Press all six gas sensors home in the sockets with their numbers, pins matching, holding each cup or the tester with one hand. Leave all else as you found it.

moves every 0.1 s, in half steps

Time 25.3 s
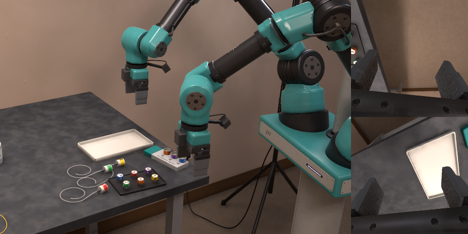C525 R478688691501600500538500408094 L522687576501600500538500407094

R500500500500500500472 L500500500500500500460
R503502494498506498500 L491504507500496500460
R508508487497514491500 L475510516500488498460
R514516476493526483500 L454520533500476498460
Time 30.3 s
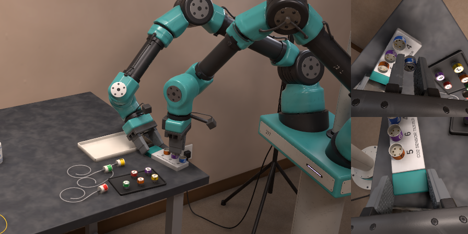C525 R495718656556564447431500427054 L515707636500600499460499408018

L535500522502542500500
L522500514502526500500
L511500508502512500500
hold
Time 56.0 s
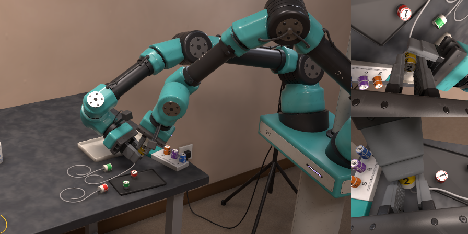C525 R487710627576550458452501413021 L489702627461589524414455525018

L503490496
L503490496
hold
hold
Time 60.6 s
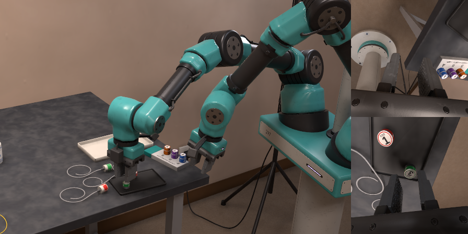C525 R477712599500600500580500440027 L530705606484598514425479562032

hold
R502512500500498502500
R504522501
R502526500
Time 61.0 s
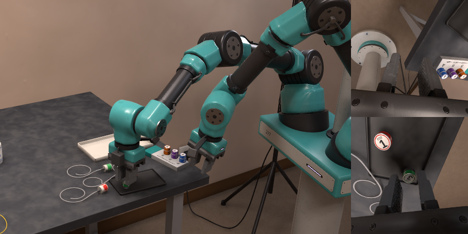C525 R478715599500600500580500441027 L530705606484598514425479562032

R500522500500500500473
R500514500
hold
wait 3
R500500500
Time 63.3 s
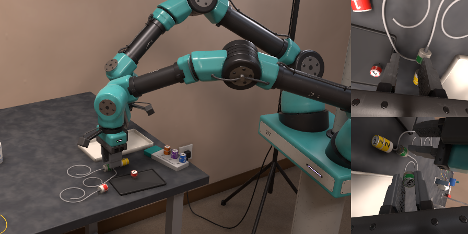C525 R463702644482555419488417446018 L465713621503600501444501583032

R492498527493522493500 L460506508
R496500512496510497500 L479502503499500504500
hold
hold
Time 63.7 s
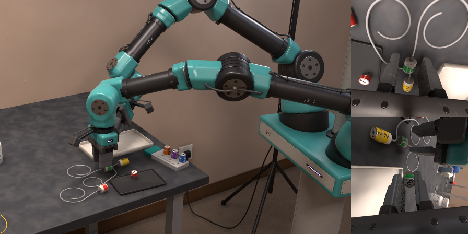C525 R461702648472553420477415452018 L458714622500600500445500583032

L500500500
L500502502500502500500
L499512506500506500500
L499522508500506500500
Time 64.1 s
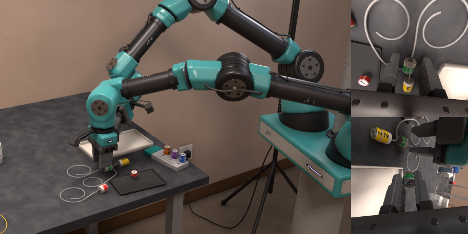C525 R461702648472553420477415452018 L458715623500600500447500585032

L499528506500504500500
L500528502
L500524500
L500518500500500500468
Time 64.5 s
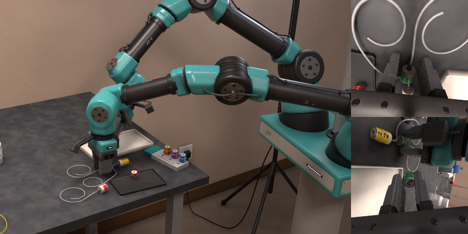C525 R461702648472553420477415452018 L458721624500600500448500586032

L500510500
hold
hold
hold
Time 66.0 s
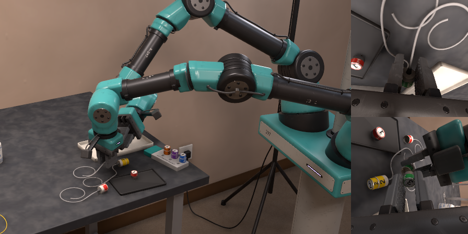C525 R470703634471539413460412474018 L462714623504598519420492560021

R503498494 L521484495525454484500
L515490496518468489500
R500500500 L509492497511480492500
hold
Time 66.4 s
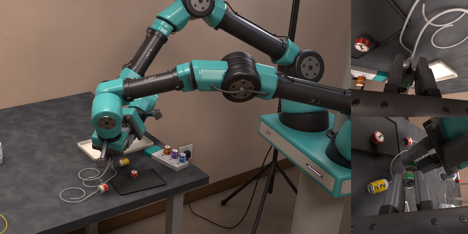C525 R470703633471538412459412476018 L466710622506593536405494530021

hold
hold
R495502493
R488502486500502500500
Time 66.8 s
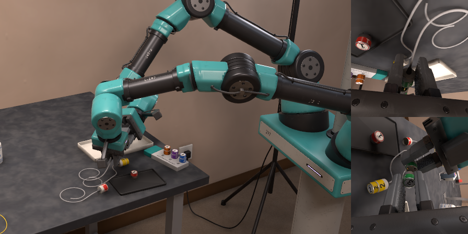C525 R470703633471538412458412476018 L466710622506593537405494529021

R489504482
R492506485
R496506487
R496504489
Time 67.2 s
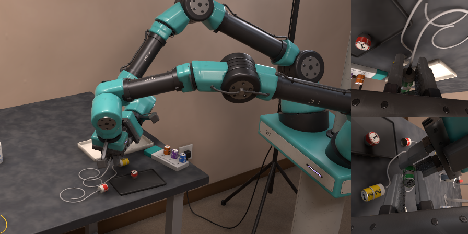C525 R468704629470538413458412476018 L466710622506593537405494530021

R496504487
R496506485
R497506483
R497508483
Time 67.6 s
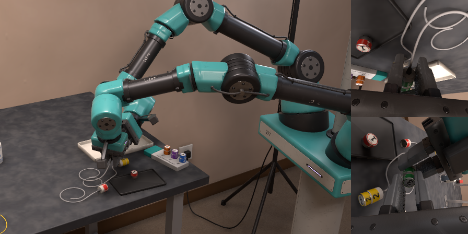C525 R468705627470538413458412476018 L466711621506593536405494529021

R497508483
hold
R498504488
R499502492
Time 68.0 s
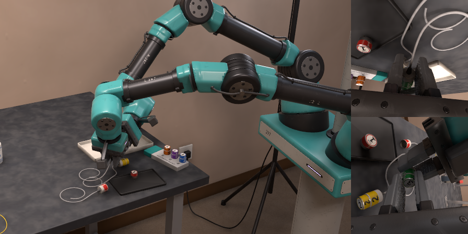C525 R467705626470538413458412476018 L466711621506593536405494529021

R500500500
R502496511
R500496510
hold
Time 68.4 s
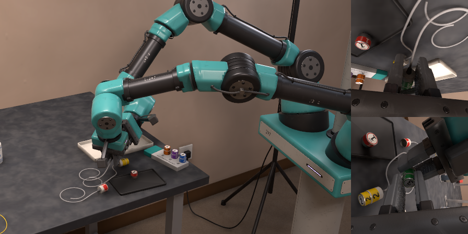C525 R467705627470538413458412476018 L466710622506593537405494530021

hold
R500500500500500500510
R500500498500500500505
hold
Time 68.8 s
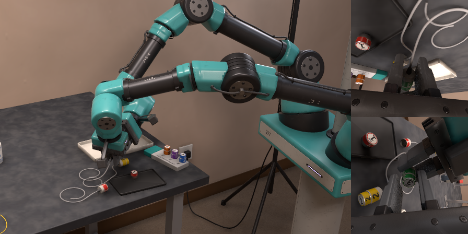C525 R467705627470538413458412476028 L466711622506593537405494530021

R502498502
R505494517
R511490530502496502500
R516492539508480513500 L498502500495508503500
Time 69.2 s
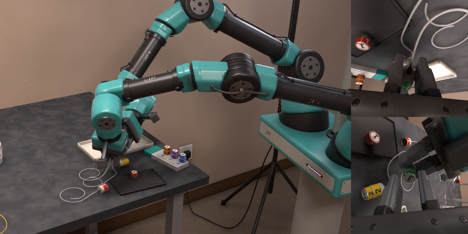C525 R468704630470538413459412476028 L466711622506593537405494530021

R520500540516462525500 L494504501491516507500
R524508540523448532500 L487508504484528512500
R524510536527440535504 L483510505479540515500
R522510536531438535500 L479514507473552516500
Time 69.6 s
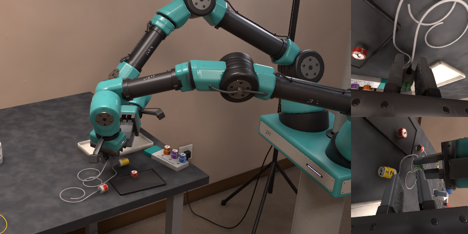C525 R474704639492547412492412453027 L463712623505597526413491549021

R521512534533438534500 L477516504471558516500
R519510532532444530500 L477516506471556514500
R516508525529452523500 L479514505476548510500
R511506518522466516500 L485522504483534505500
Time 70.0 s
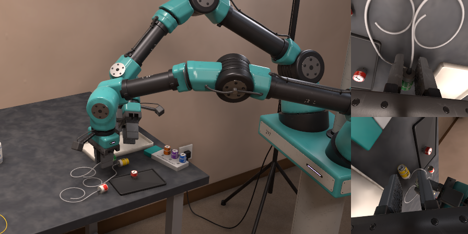C525 R478706646512564424528425441027 L459715623502600507437496578021

R508504511516478511500 L492528501489520504500
R505502505509488506500 L496530501
L500526500500502500511
L500516500
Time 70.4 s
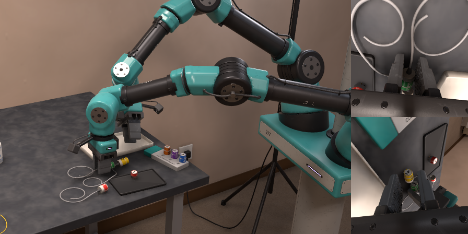C525 R479707648518572433542433439027 L458721624500600500448500586021

L500504500500500500500
hold
hold
hold
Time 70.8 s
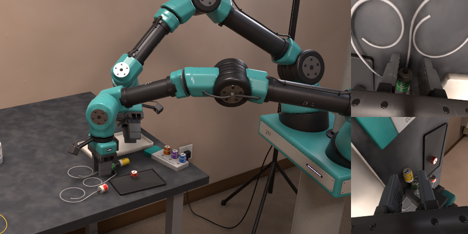C525 R479707648518572433542433439027 L458722624500600500449500586032

L500496500
L500484500
L501470496
L500460478500494500500
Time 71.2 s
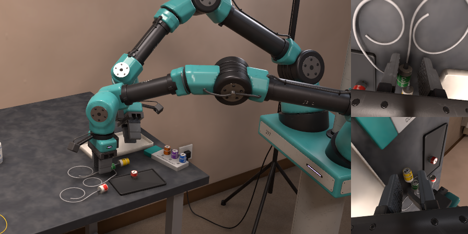C525 R479707648518572433542433439027 L458720624500600500448500586032

L502460454498488502500
L501474419498480502500
L501490397498476502500
L502504399498476502500
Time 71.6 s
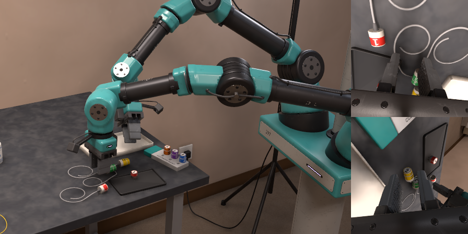C525 R479707648518572433542433439027 L458713608499600499438500578032

L502502415497478504500
L500502439497484504500
L501500460498490502500
L501500482
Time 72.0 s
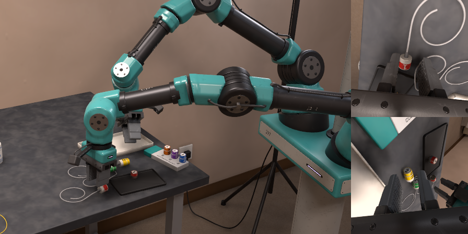C525 R479707648518572433542433439027 L458713594497600497428500570032

hold
hold
hold
L500512500500498502500
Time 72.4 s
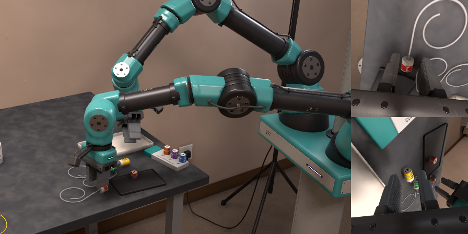C525 R479707648518572433542433439027 L458713593497600497428500569032

L500524500
L500528500
L500528500
L500526500
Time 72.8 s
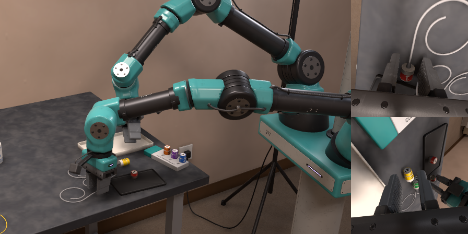C525 R479707648518572433542433439027 L458719593497600496427500569032

L500522500500500500468
L500512500
hold
hold
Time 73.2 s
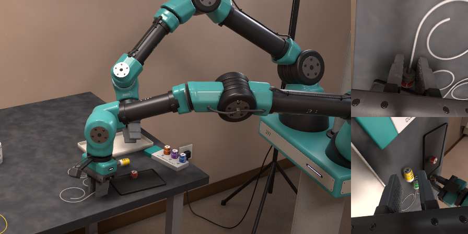C525 R479707648518572433542433439027 L458722593497600496427500569021

R500500498
R500502490506494503500
R502504478511484508500 L500498500
R505504460518474513500 L502484500
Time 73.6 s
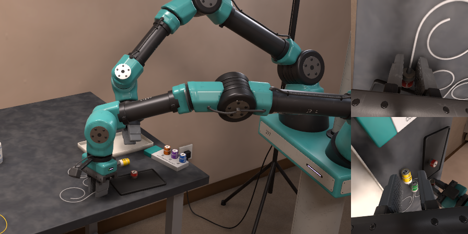C525 R479708645520576439549438439027 L458721593497600496427500569021

R505506444526466516500 L504464499502498500500
R505506432533460522500 L511436494510494502500
R505510422538456527500 L520416491518488503500
R505508418542458531500 L529396486524482504500
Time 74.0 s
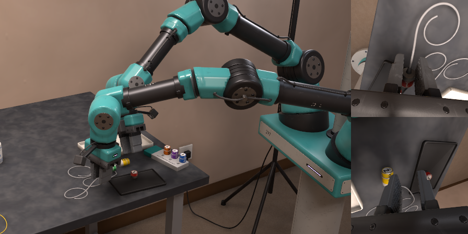C525 R480709630521592467575463446027 L461707592495600505423493564021

R507510420543460533500 L533390485528478505500
R505506430537466532500 L531396487525480506500
R503506442532474528500 L526412488521484506500
R503504458523482522500 L520436491517488505500
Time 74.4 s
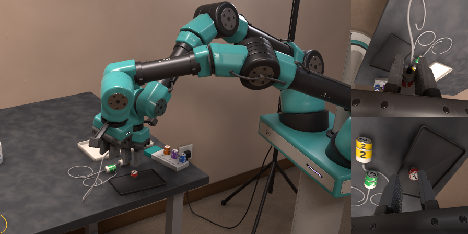C525 R481711616505600496591494459027 L467686589489597521416480550021

R503504472514488514500 L513458494512490502500
R502502488507494507500 L506480499506496501500
hold
hold
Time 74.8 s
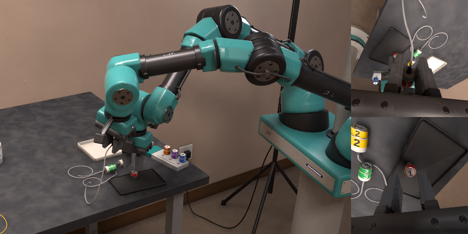C525 R482711613500600500593500463027 L468682588487596524415477547021

hold
hold
hold
R502510502
R506522503500498500500
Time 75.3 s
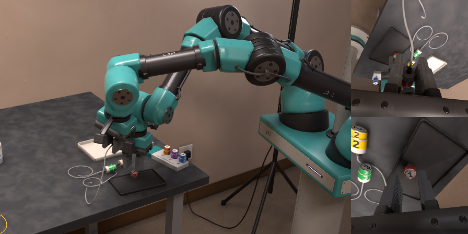C525 R482712614500600500593500463027 L468682588487596524415477547021

R504524503
R502518502
R500516502
R500514500498500500473
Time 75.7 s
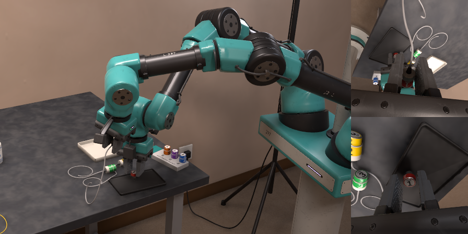C525 R482717614500600500593500464026 L468682588487596524415477547021

hold
R500502500500500500500
hold
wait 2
R500498500
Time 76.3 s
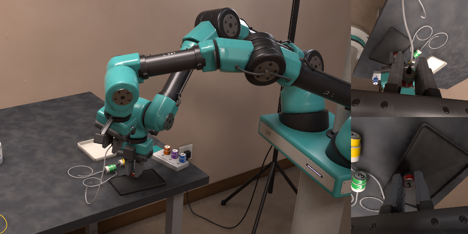C525 R482717614500600500593500464018 L468682588487596524415477547021

R500482500
R500462500498502498500
R498450502489516490500
R493452503481532483500
